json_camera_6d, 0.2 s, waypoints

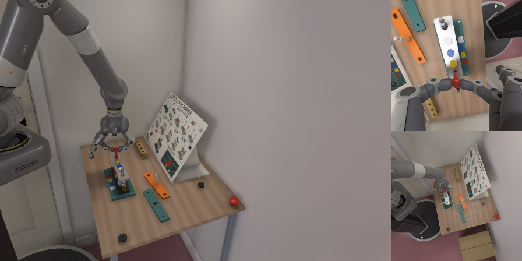R -351 89 1112, -12 89 45, -97 -1 -24, 13, tips 0 -21 157, 30 96 176, 0 15 159, -30 95 176. Base. Camera 1543, 9 -88 -46
{"arm": {"position": [-0.351, 0.089, 1.112], "rotation": [0.212, 0.465, -0.859, -0.970, -0.006, -0.243], "gripper": 0.013, "thumb": [0.000, -0.021, 0.157], "index": [0.030, 0.096, 0.176], "middle": [0.000, 0.015, 0.159], "ring": [-0.030, 0.095, 0.176]}, "base": [0.000, 0.000, 0.000]}

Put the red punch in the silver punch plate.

{"arm": {"position": [-0.350, 0.091, 1.113], "rotation": [0.213, 0.456, -0.864, -0.968, -0.021, -0.250], "gripper": 0.000, "thumb": [0.000, -0.015, 0.155], "index": [0.030, 0.095, 0.176], "middle": [0.000, 0.007, 0.155], "ring": [-0.030, 0.095, 0.176]}, "base": [0.000, 0.000, 0.000]}
